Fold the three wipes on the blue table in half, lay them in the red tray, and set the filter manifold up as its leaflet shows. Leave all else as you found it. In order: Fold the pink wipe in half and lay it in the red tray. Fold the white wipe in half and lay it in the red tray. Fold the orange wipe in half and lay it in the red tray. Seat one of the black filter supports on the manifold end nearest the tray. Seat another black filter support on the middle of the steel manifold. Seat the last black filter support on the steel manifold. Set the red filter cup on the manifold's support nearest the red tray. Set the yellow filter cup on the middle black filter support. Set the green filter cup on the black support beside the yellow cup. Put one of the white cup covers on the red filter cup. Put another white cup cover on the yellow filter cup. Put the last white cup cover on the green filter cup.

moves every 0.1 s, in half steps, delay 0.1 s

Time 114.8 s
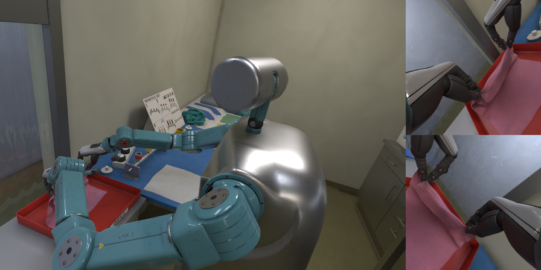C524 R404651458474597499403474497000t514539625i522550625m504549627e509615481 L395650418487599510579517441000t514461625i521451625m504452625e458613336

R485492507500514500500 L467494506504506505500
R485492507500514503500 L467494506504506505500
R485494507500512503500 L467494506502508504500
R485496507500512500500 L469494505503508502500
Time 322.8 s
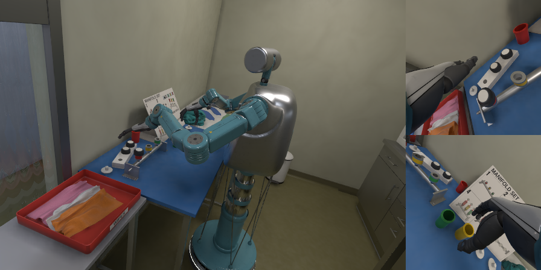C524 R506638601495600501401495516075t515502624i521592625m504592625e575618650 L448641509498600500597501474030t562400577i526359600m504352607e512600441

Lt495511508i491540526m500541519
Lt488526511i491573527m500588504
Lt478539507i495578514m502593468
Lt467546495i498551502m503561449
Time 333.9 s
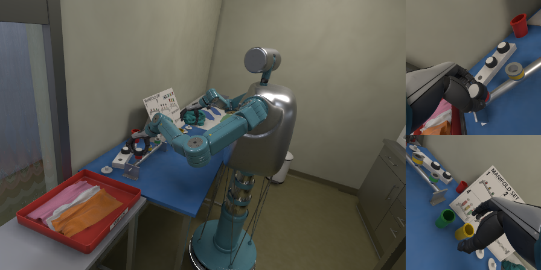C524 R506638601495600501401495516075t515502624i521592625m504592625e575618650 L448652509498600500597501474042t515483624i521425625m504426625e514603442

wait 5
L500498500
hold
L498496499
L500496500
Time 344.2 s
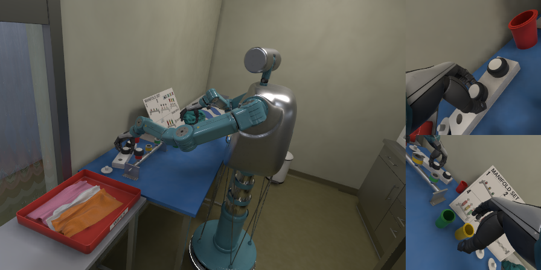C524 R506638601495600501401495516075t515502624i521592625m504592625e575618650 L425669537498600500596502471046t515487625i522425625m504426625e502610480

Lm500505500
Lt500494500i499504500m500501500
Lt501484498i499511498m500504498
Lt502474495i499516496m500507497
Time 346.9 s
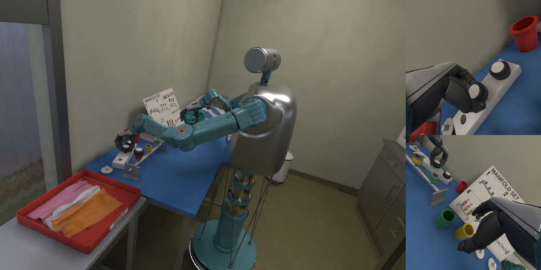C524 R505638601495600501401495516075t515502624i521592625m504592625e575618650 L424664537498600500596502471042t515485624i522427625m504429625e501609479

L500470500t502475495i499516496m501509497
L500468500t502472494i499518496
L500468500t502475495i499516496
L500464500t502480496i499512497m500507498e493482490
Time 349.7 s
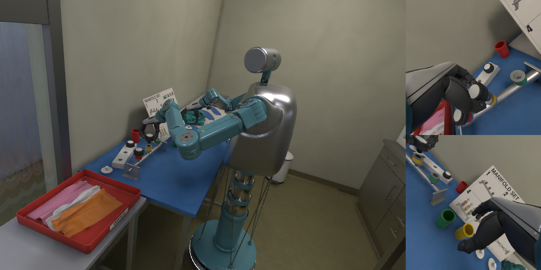C524 R506638601495600501401495516075t515502624i521592625m504592625e575618650 L456642532498600500596502471042t515486624i521427625m504429625e506606457

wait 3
L500502500
L500504500
L499506502
L499508502
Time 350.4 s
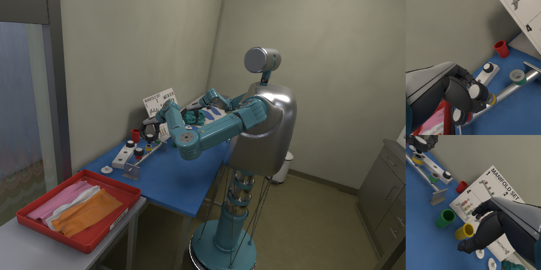C524 R505638601495600501401495516075t515502624i521592625m504592625e575618650 L456643532498600500596502471042t515486624i521427625m504429625e506606457

L502508501
L500510500
L500510500
L500512500
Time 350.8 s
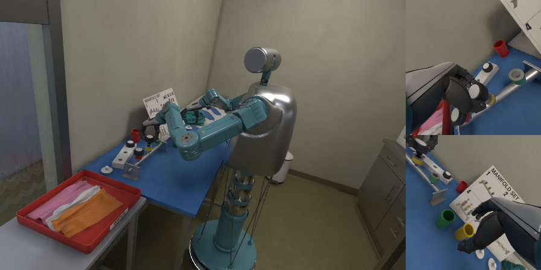C524 R506638601495600501401495516075t515502624i521592625m504592625e575618650 L455644533498600500596502471042t515486624i521427625m504429625e506607457

L500512500t500480496m500506498
L500512500
L500512500
L500512500
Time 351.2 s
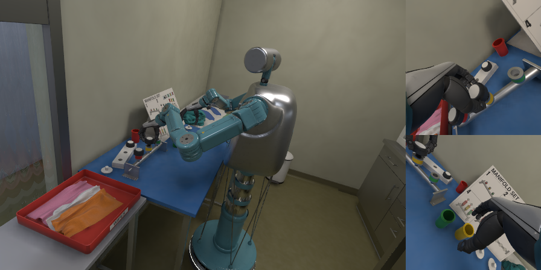C524 R505638601495600501401495516075t515502624i521592625m504592625e575618650 L456647533498600500596502471042t515485624i521427625m504429625e507608457

L500510500t501478496m501507498
L500510500t501476496i500515497m501508498
L500510500t502473495i500517496m501509498
L500510500t502475495i499515496m500508498
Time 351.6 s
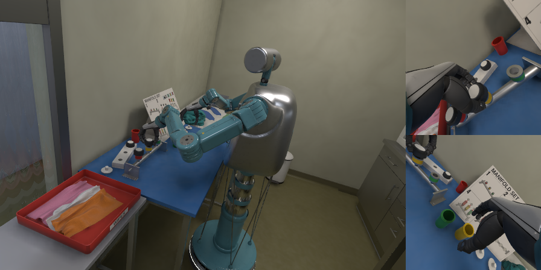C524 R505638601495600501401495516075t515502624i521592625m504592625e575618650 L455649533498600500596502471042t514485624i522427625m504429625e507609457

L500510500t502480497i499512497m500507498
L500510500
L500508500
L500504500
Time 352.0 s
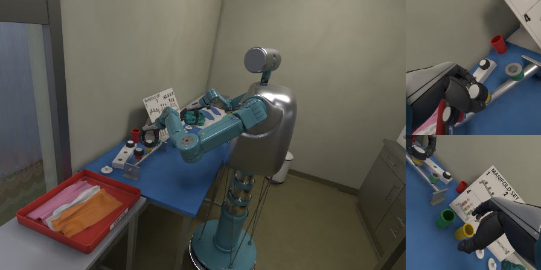C524 R505638601495600501401495516075t515502624i521592625m504592625e575618650 L455651533498600500596502471042t514485624i522427625m504429626e508610457

L500502500
hold
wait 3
Lt501490499i499506499m500503499
Lt500499500i500501500m500501500
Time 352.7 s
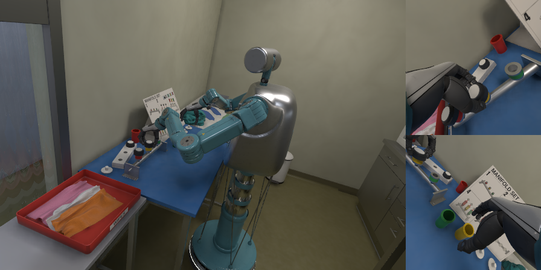C524 R506638601495600501401495516075t515502624i521592625m504592625e575618650 L455652533498600500596502471043t514486624i522427625m504429625e508610457

Lt500501500i500499500m500499500
Lt500501500i500498500m500498500
Lt500502500i500498500m500497500
Lt500502500i500497500m500497500
Lt500507500i500491500m500489500
Lt500511500i500486500m500484500
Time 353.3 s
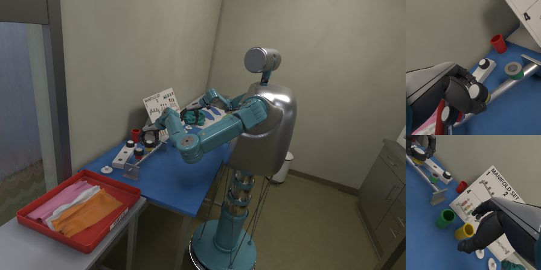C524 R506638601495600501401495516075t515502624i521592625m504592625e575618650 L455652533498600500596502471050t514489624i522423625m504425626e508610457

Lt501510500i499486500m500485500
Lt501505500
hold
Lt500499500
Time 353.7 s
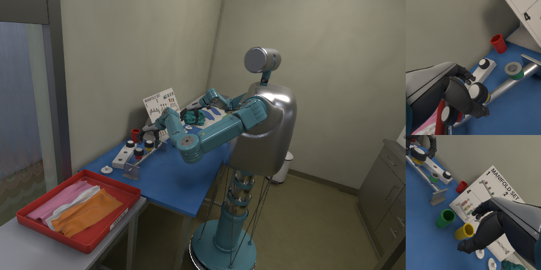C524 R506638601495600501401495516075t515502624i521592625m504592625e575618650 L455652533498600500596502471075t515498625i521408625m504408626e508610457

Lm501499500
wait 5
L500490500
L500482500
L500474500
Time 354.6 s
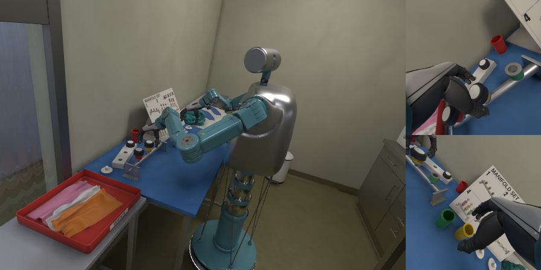C524 R506638601495600501401495516075t515502624i521592625m504592625e575618650 L455649533498600500596502471075t515498625i521408625m504408626e508609457

L500474500
L496472502
L491474506
L481474513e484484516
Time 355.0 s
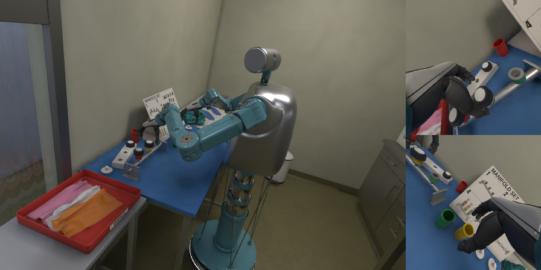C524 R506638601495600501401495516075t515502624i521592625m504592625e575618650 L455644533498600500596502471075t515498625i521408625m504408626e506607458

L470478521
L465486524500502500500
L465496524500504500500
L464502526502506501500
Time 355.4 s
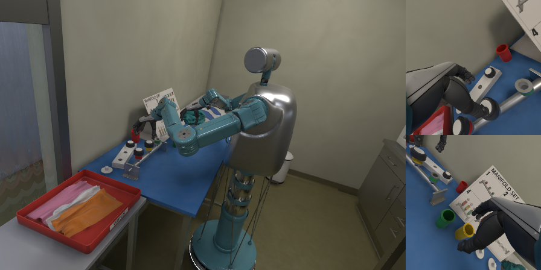C524 R506638601495600501401495516075t515502624i521592625m504592625e575618650 L447641538498600500595502469075t515498625i521408625m504408626e503605464

L460504528502506501500
L461508531500506500500
L461508531500506500500
L464510530500506500500
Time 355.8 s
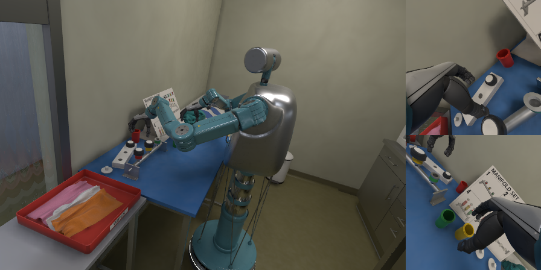C524 R505638601495600501401495516075t515502624i521592625m504592625e575618650 L440643544499600501594501466075t515498625i521408625m504408626e500604472

L464512530500506503500
L464514530500506503500
L465518529502508501500
L467520528500508500500
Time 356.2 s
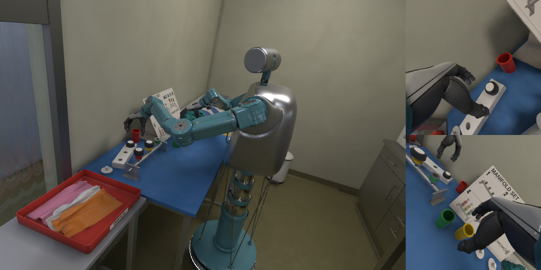C524 R506638601495600501401495516075t515502624i521592625m504592625e575618650 L432646550498600501592502461075t515498625i521408625m504408626e498603481

L470526525500508500500
L475530521502508501500
L478530517500506503500
L486530512499504502500
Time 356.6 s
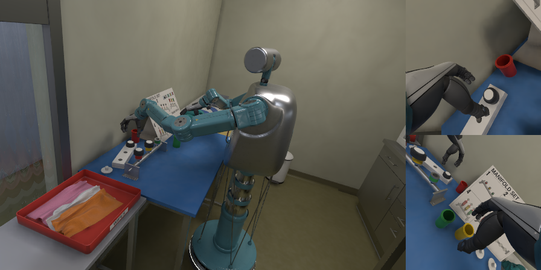C524 R505638601495600501401495516075t515502624i521592625m504592625e575618650 L427652555498600501590502456075t515498625i521408625m504408626e498603489

L491530509500504500500
L497530505
L499528502
L499526502
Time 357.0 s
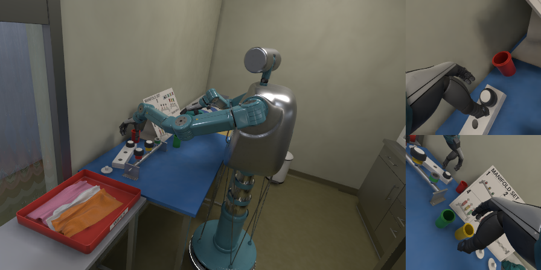C524 R505638601495600501401495516075t515502624i521592625m504592625e575618650 L426658556499600501589502454075t515498625i521408625m504408626e499604493

L499522502
L500514500
hold
hold
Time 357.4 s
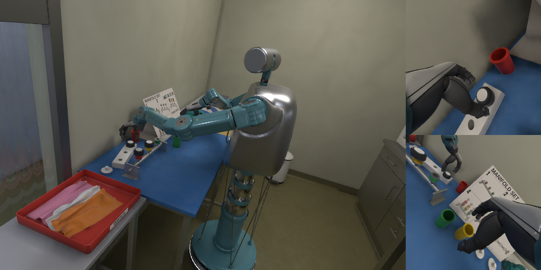C524 R505638601495600501401495516075t515502624i521592625m504592625e575618650 L425661556498600501589502454075t515498625i521408625m504408626e500605494

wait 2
L500504500
L500508503
L500514503
L502518501
